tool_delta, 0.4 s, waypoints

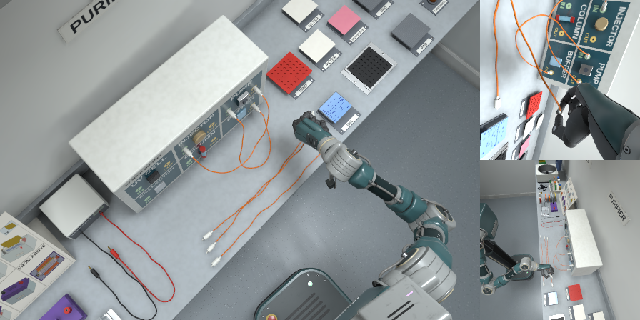R 219 1302 504, 22 52 83, -97 9 21, 2, tips 18 34 106, 19 58 108, 6 45 63, -10 43 56, -22 42 51. Base. Camera 1483, 1 96 28, 100 -1 0

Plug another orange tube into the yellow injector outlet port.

R390500444468484467498t501509496i501490494m500500500r500500500l501499501 B500500500
